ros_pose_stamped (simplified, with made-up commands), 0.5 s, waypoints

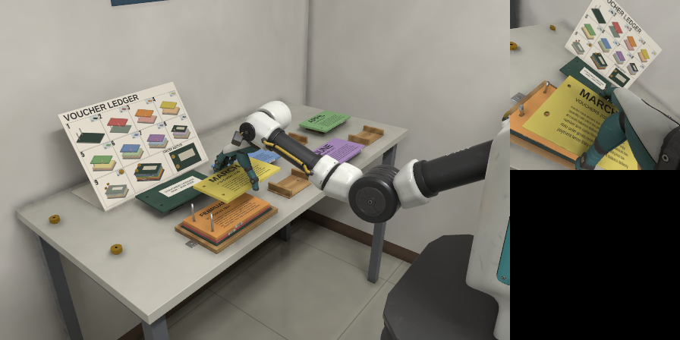R 698 -155 115, 3 3 -100, 100 0 3, 96, tips 15 -21 118, 22 115 119, 5 114 122, -12 114 118, -28 106 101. Base. Camera -1 562 651, 59 -67 -45, -76 -65 -2
pose: {position: {x: 0.6985, y: -0.1553, z: 0.1150}, orientation: {x: -0.707, y: -0.707, z: -0.020, w: 0.001}}
gripper: {position: 0.0960}
thumb: {thumb_x: 0.0145, thumb_y: -0.0213, thumb_z: 0.1181}
index: {index_x: 0.0219, index_y: 0.1146, index_z: 0.1188}
middle: {middle_x: 0.0048, middle_y: 0.1138, middle_z: 0.1215}
ring: {ring_x: -0.0123, ring_y: 0.1143, ring_z: 0.1176}
little: {little_x: -0.0281, little_y: 0.1059, little_z: 0.1011}
base: {forward: 0.0000, left: 0.0000, turn_left: 0.000}

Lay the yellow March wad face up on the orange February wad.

pose: {position: {x: 0.6989, y: -0.1364, z: 0.1091}, orientation: {x: -0.707, y: -0.706, z: -0.029, w: 0.006}}
thumb: {thumb_x: 0.0135, thumb_y: 0.0108, thumb_z: 0.1251}
index: {index_x: 0.0209, index_y: 0.0916, index_z: 0.1257}
middle: {middle_x: 0.0049, middle_y: 0.0989, middle_z: 0.1245}
ring: {ring_x: -0.0123, ring_y: 0.1073, ring_z: 0.1195}
little: {little_x: -0.0282, little_y: 0.1054, little_z: 0.1008}
base: {forward: 0.0001, left: -0.0001, turn_left: 0.000}
